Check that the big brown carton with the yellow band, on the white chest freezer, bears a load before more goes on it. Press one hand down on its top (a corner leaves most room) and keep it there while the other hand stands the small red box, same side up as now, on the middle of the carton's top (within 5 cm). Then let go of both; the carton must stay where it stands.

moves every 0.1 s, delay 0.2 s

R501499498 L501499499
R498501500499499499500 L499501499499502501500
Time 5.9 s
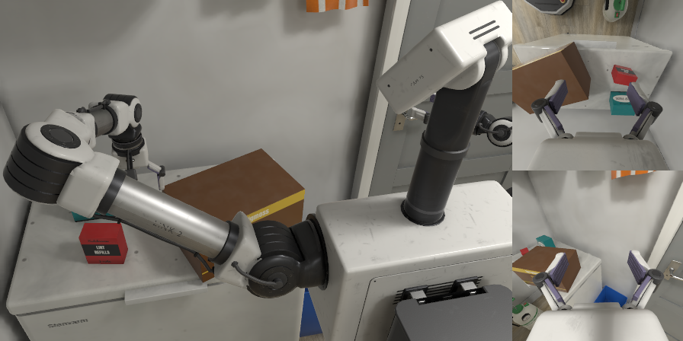C540 R611662513427507568568502573096e703610440 L433683448500600500402500479096e430603373

R493505502498498496500 L496505499497504503500
R486509505497496494500 L493509500494507505500
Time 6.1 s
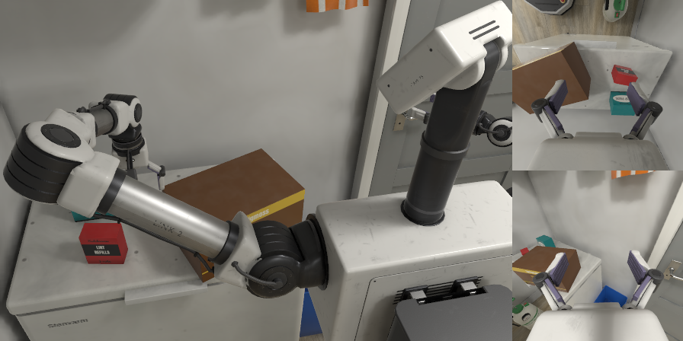C540 R611663513427508568568502573096e702609441 L432683448499600499402499480096e430602374

R478513507496494492486 L490512501492510506500
R472517510496492490500 L489514502491513507500
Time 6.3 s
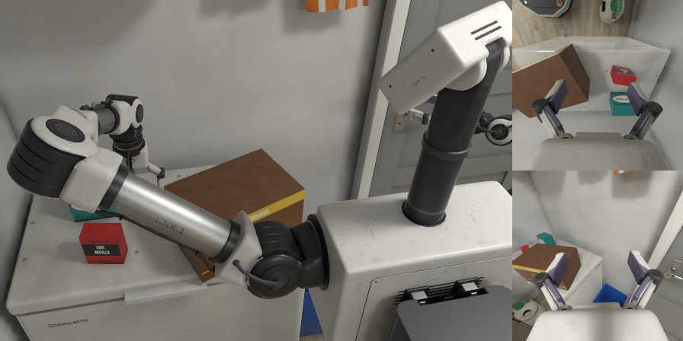C540 R609664514425512565566500575096e695603445 L431685448496600495401495485096e431600378

R468521510495491490474 L488516502491514507500
R465523510494490490500 L488516502491515507500
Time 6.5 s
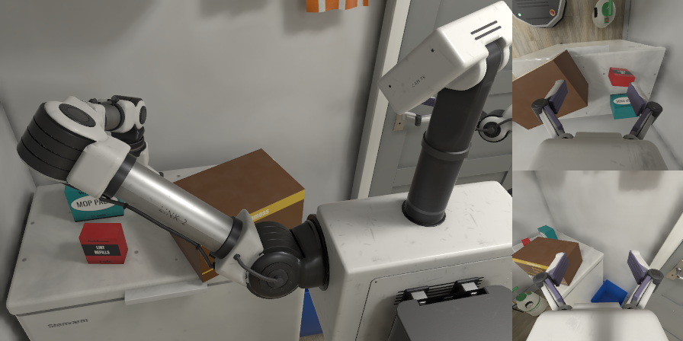C540 R603668516423520561562498579083e682596451 L429688448491599489401490494096e434598384

R464523509495490491488 L489515502491515507500
R464523509495490492500 L490515502491515507500
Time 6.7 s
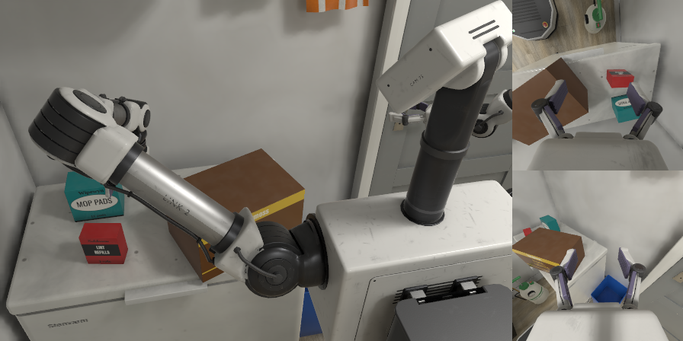C540 R595673519421528554556498583069e667591458 L426692449484597483401485506096e436597391

R464523509495490493486 L490515503492515507500
R465523510496490494500 L490516504492515507500
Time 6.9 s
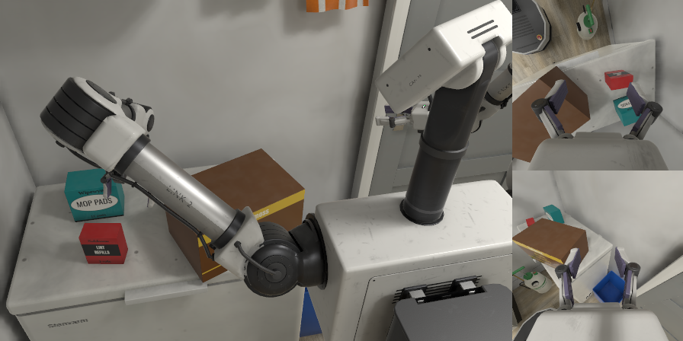C540 R587678521419535547549497587057e652590464 L423695450478595479403481518096e438597397

R465522510497491494488 L490516505491515506500
R465522511497491495500 L490516505491515506500
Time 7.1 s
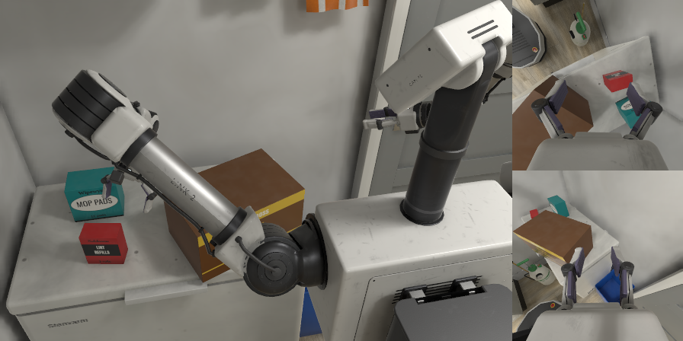C540 R579683523417540539542498591045e639591468 L421699451471592476407478530096e440597404

R464521510497491495488 L489516506492516506500
R464521510498492496500 L489517507492516505500
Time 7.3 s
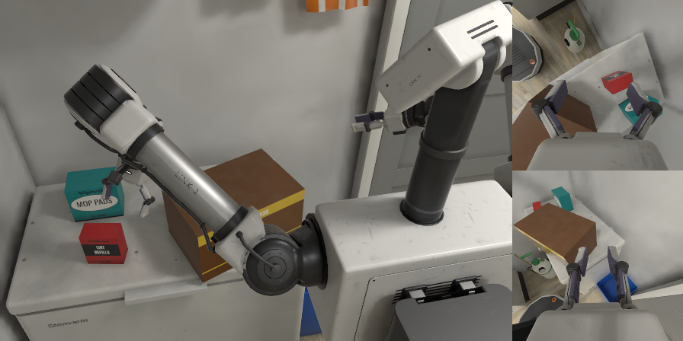C540 R571688526417545533536499593034e627594471 L419703452464589473412477541096e442599410

R464520510498492497477 L490517507492516505500
R464519510498493497500 L490517508493517505500
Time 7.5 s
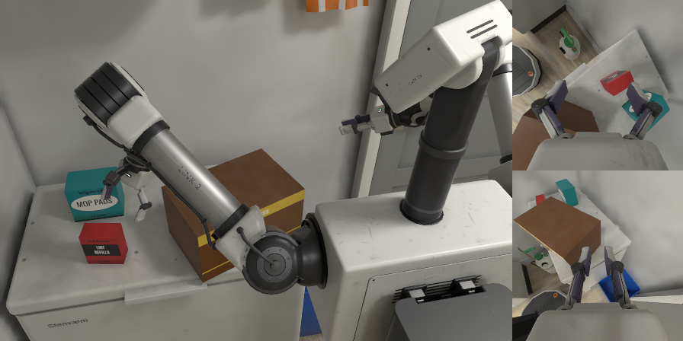C540 R563693528417548526530500595022e618599474 L416707454458586472418477553096e443601416

R464519510499493497500 L490518509493517505500
R463518509500493498500 L490519510493517504500
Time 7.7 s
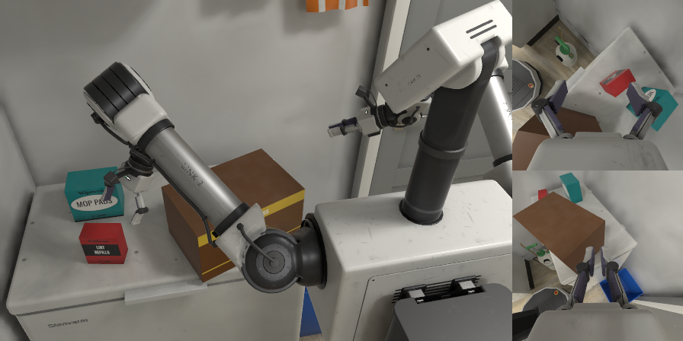C540 R555698530416551520524501597000e610604476 L413711456452583472426478564096e445604421

R463518509500493499500 L490519511493517503500
R463517509500494499500 L490520512494517503500
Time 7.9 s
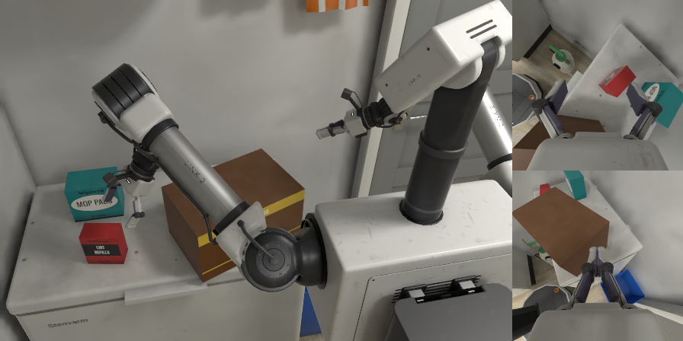C540 R546702532416553515519501598000e603610477 L411715458446580474435480573096e446608426

R463517508500494499500 L490521512494517503500
R463517507500495499500 L491522513494518503500
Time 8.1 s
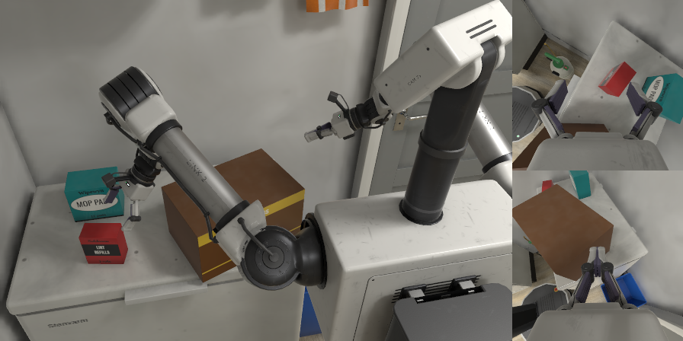C540 R538706534416554510514502599000e597616478 L408719461442578477445483582096e447611430

R463517507501495499500 L492522515494518502500
R464516506501495500500 L492522515495518501500
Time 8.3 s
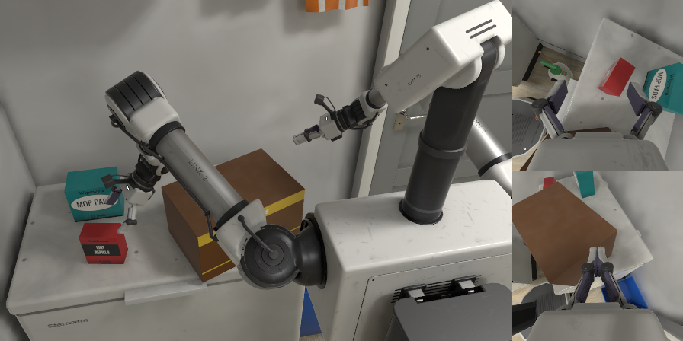C540 R529710535417555506509502600000e592623479 L406724464437575480456487589096e448616433

R466515505501496500500 L493523516495518500500
R469513503501497501500 L494523515495517500500
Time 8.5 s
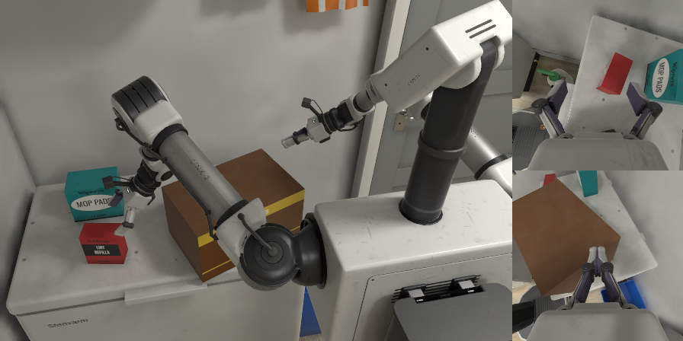C540 R521714536417556503505502600000e588631479 L404729467435574485468491594096e448620437

R473511503502498501500 L496521514496515500500
R479510502502499501500 L497517512497513500500
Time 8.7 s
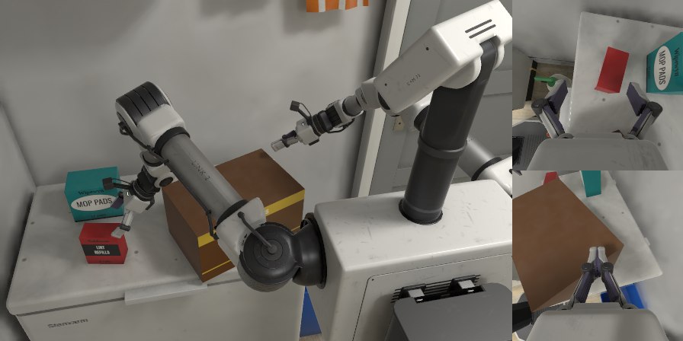C540 R514717537417556500501502600000e586638480 L402735471433574490480495598096e449625439

R483508502 L498514510498511500500
R487506501501500501500 L499511508498509499500
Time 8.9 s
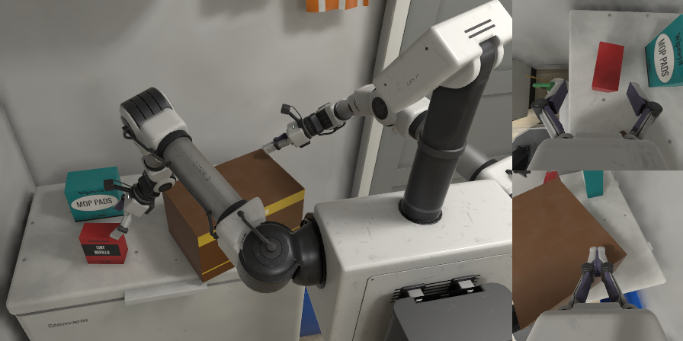C540 R508720537417556499500501600000e583644479 L401739474433574494489498599096e449629441

R491504500 L500508505499507499500
R496501500 L501504503
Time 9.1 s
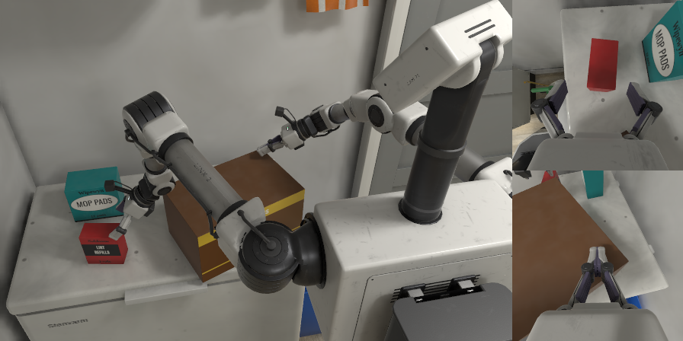C540 R504722537417555499499501600000e582648479 L401742476433574497496500600096e450631442

R500500499501500500500
hold
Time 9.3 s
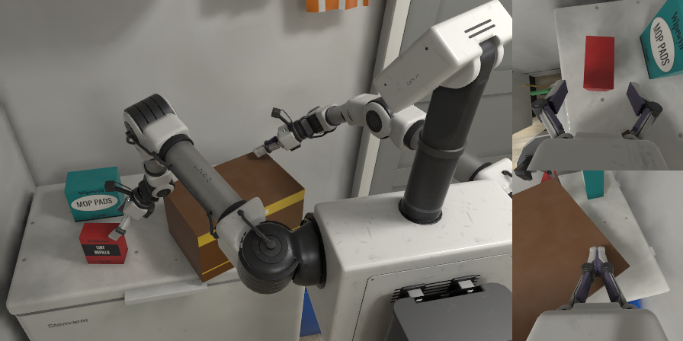C540 R503723538417555499499501600000e582651479 L401743477433574499499500600096e450632443

R503498499
L501499499
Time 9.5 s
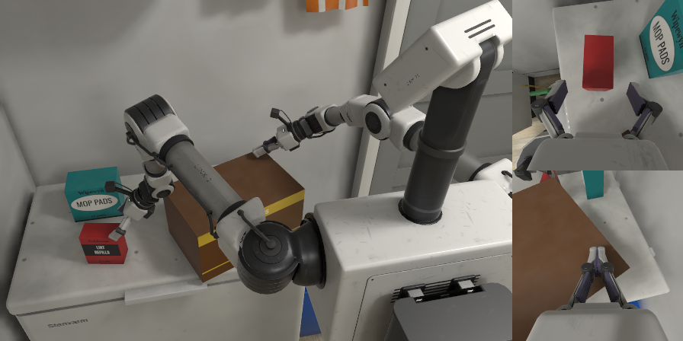C540 R503723538417555499499500600000e582651479 L401743477433574499499500600096e450632443

hold
R502502498
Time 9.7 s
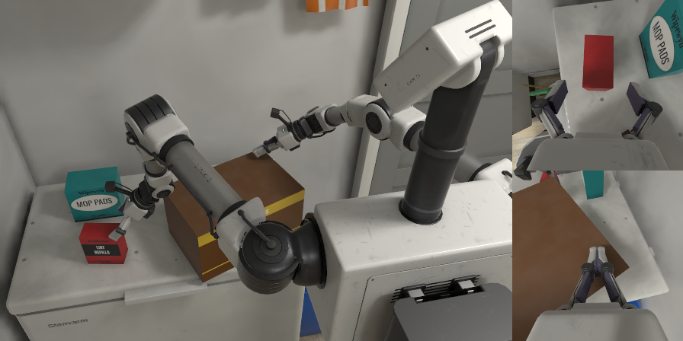C540 R503722538417555499499500600000e582651479 L401743477433574499499500600096e450632443

R502508498
R502511498
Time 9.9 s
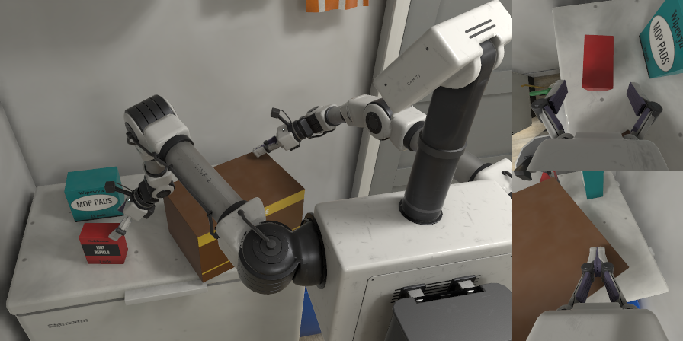C540 R503723538417555499499500600000e582651479 L401743477433574499499500600096e450632443

R502509498
R503506498
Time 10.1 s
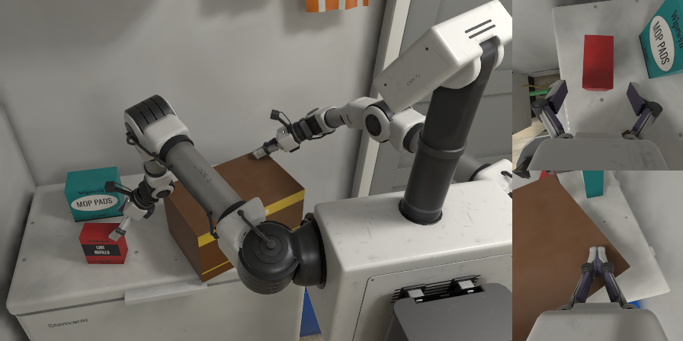C540 R503726538417555499499500600000e582654479 L401743477433574499499500600096e450632443

R503507497
R502507497
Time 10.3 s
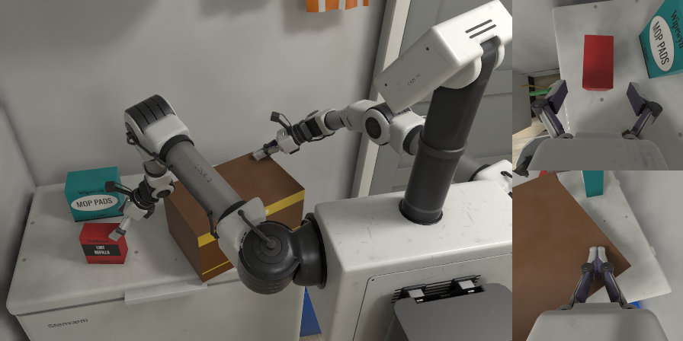C540 R503726538416555499499500600000e582656479 L401743477433574499499500600096e450632443

R502507497
R502508497 L501499500
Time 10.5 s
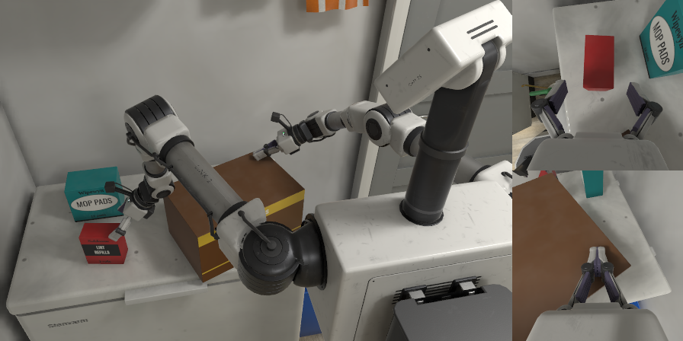C540 R503726538416554499499500600000e583656479 L401743477433574499499500600096e450633443

hold
hold
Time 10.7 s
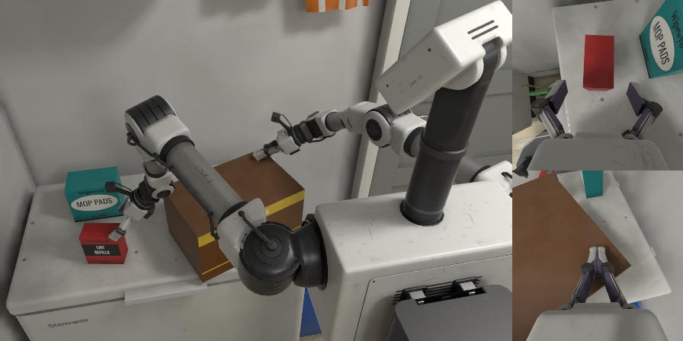C540 R503726538416554499499500600000e583656479 L401743477433574499499500600096e450633443

L499500500
L492507501
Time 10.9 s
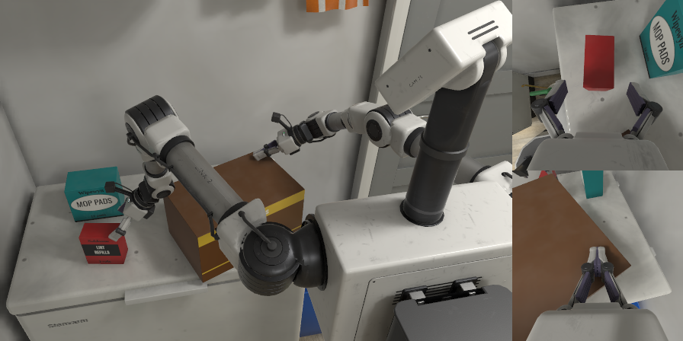C540 R503726538416554499499500600000e583657479 L401743476433574499499500600096e450633443

L485514502
L478520502499501500500
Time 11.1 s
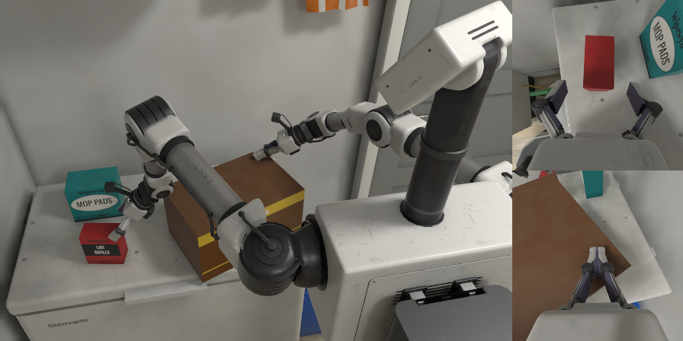C540 R503726538416554499499500600000e583657479 L399744477433574499499500600096e449634443

L475522501499501500491
L477521500
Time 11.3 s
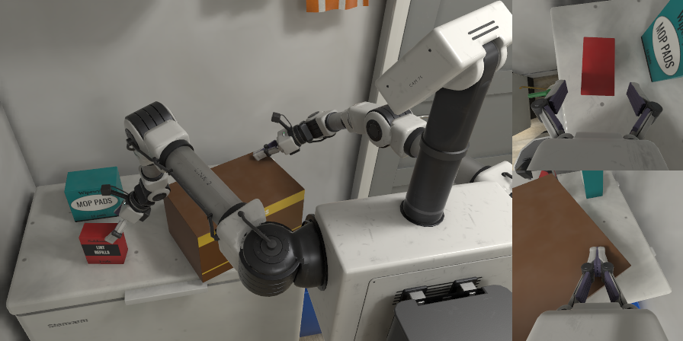C540 R503726538416554499499500600000e583657479 L395749477433574499499500600096e448639443

L482517501501500501488
L487512501
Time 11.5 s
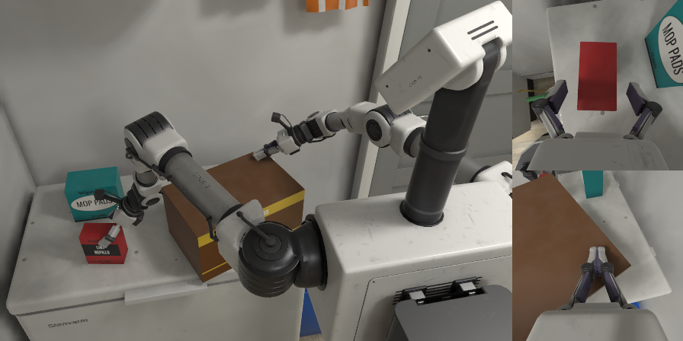C540 R503726538416554500499500600000e583656479 L389753477433575499499501600086e447645443

L492508500
L496503500
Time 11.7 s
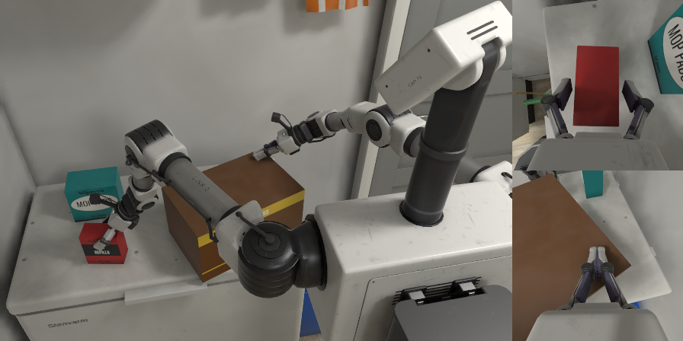C540 R503726538416554499499500600000e583656479 L386757477433574499499501600084e447649443

hold
L501499500
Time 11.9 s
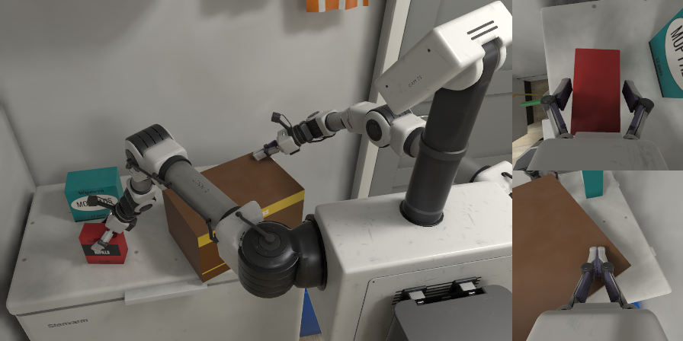C540 R503726538416554499499500600000e583657479 L385758477433574499499500600084e447651443

L501499500500500500466
hold
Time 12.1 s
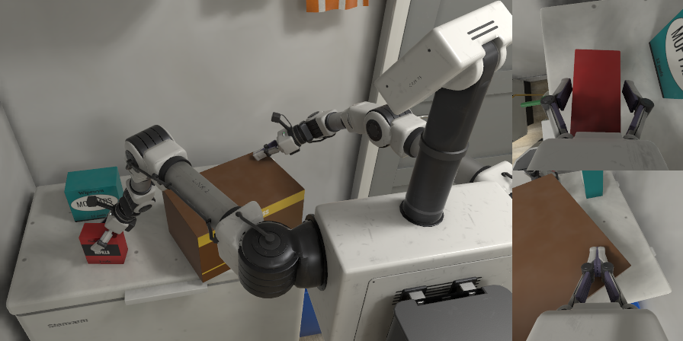C540 R503726538416554499499500600000e583657479 L385758477433574499499500600084e446651443

hold
hold
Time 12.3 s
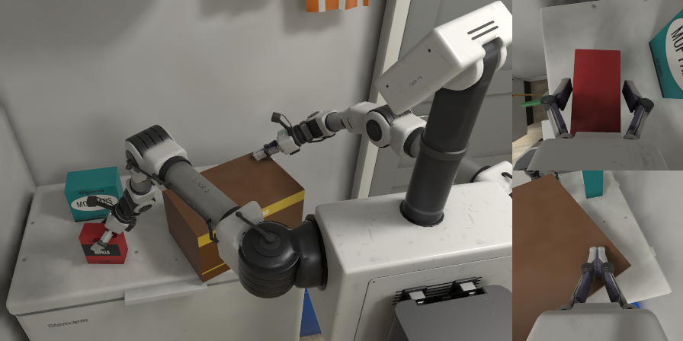C540 R503726538416554499499500600000e583657479 L385757477433574499499500600071e446651443

L501500499
hold
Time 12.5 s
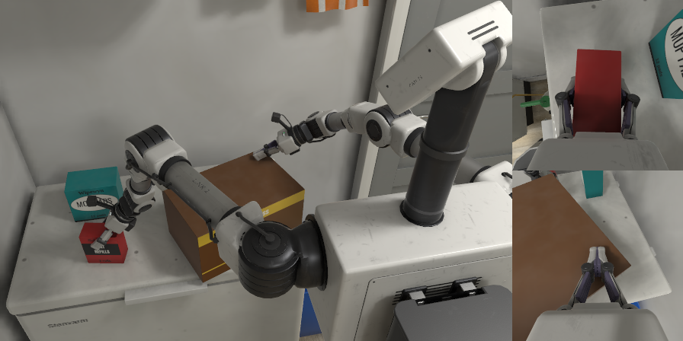C540 R503726538416554499499500600000e583657479 L385757477433574499499500600058e446651443

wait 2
L501489499
L502475500500501500500
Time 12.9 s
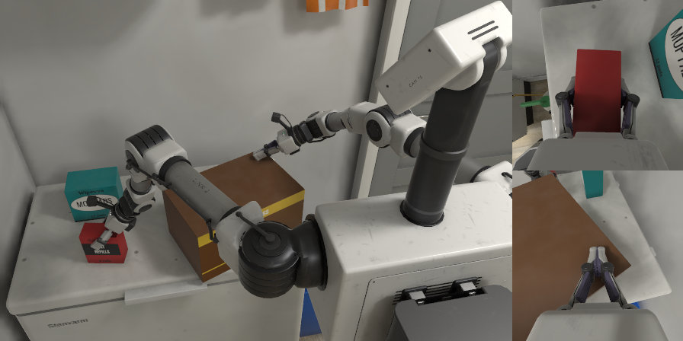C540 R503726538416554499499500600000e583657479 L385757477433574499499500600058e446651443

L503460501500503500500
L505450501499505500500
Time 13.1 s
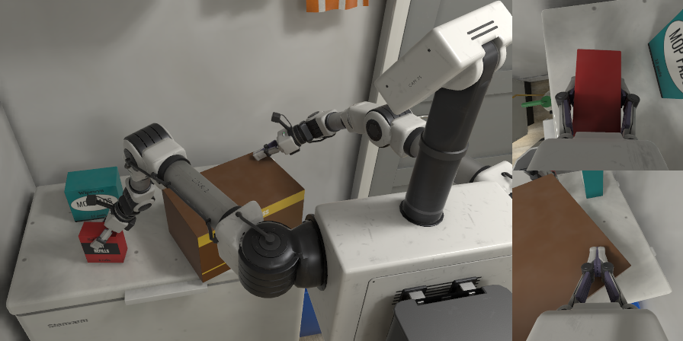C540 R503726538416554499499500600000e583657479 L385753477433574500500500600058e445646442

L508444503499507500500
L512443504500509500500
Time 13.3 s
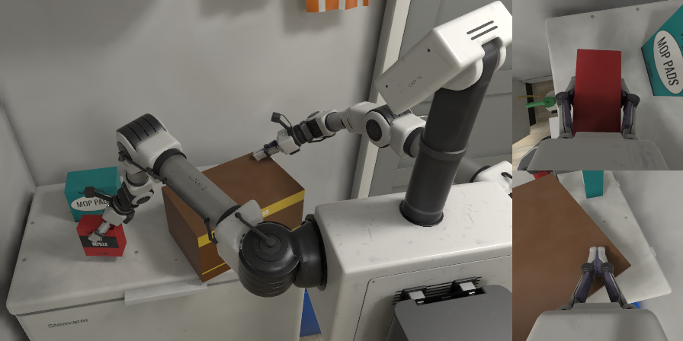C540 R503726538416554499499500600000e583657479 L386743478433574502504500600058e443637438

L518446506500511500500
L525448507500513500500
